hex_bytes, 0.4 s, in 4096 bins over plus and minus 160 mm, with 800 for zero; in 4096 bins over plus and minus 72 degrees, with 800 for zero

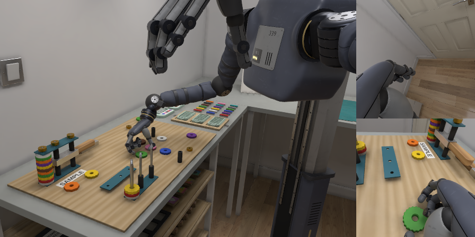R -121 548 1075, 24 88 -40, -86 0 -52, 36, tips 15 11 112, 15 82 113, 6 44 74, -10 40 66, -22 39 60. L 33 61 379, 0 100 0, 96 0 29, 96, tips 15 12 123, 21 -106 124, 4 -106 125, -13 -107 122, -28 -104 102. Camera 1423, 1 35 94, 100 -4 0

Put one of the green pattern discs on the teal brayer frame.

7B07F78A08008008009EF800800800800800800800800800800800800800800800800800800800800800000800800800800800800800800800800800800800800800
